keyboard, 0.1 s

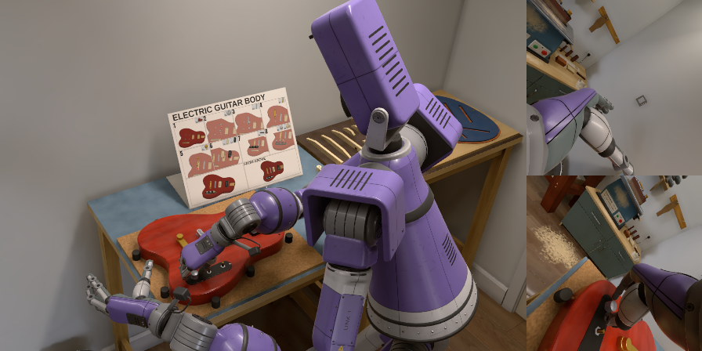R -122 1103 1106, -20 93 31, -84 1 -55, 16, tips 15 26 124, 15 69 125, 7 44 74, -10 40 66. L -244 872 867, -31 0 95, 94 -12 31, 96, tips 15 12 123, 21 -106 124, 4 -106 125, -13 -107 122. Base. Camera 1181, 3 58 81, 100 -5 0

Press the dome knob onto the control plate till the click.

R> d2 r7 w1 x1
